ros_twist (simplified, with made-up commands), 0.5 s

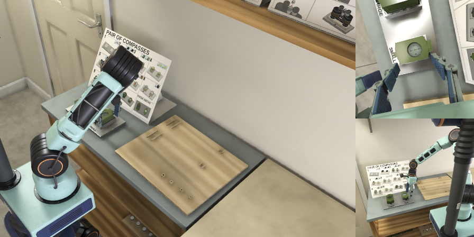R 400 239 62, -1 21 -98, 100 6 1, 84. Base. Camera -271 -859 1147, 53 54 -65, 72 -69 2

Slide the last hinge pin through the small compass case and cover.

twist: {linear: {x: 0.000, y: 0.008, z: 0.000}, angular: {x: 0.00, y: 0.00, z: 0.00}}
gripper: {position: 0.084}
cmd_vel: {linear: {x: 0.000, y: 0.000}, angular: {z: 0.000}}
